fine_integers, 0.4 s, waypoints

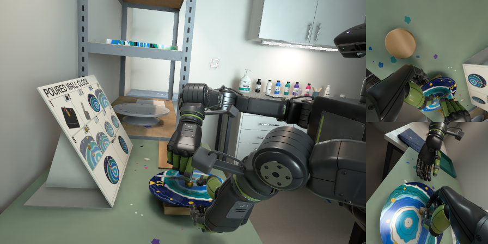R 503 49 899, 2 0 -100, 25 97 0, 2, tips 18 34 107, 19 56 108, 7 45 62, -10 43 56, -22 42 51. L 496 169 926, 24 -94 -25, -10 -28 95, 35, tips 15 -23 124, 21 -72 125, 4 -74 126, -12 -76 122, -27 -80 110. Base. Camera 589 604 1181, -11 -97 -24, -99 9 9
50335,4916,89943,3978,30985,22,182,1767,3367,10692,1857,5580,10786,653,4518,6218,-986,4309,5564,-2152,4164,5110,49555,16871,92608,18322,792,2986,3522,1512,-2290,12404,2083,-7243,12514,410,-7381,12553,-1209,-7590,12172,-2731,-7986,10956,0,0,0

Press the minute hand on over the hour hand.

50325,4967,89659,3971,30987,15,1228,1766,2627,10731,1745,6548,10731,653,4418,6519,-986,4209,5764,-2077,4077,5187,49544,16856,92601,18365,829,2964,3405,1493,-2277,12407,2086,-7227,12511,410,-7371,12587,-1206,-7595,12169,-2726,-8003,10954,1,10,1
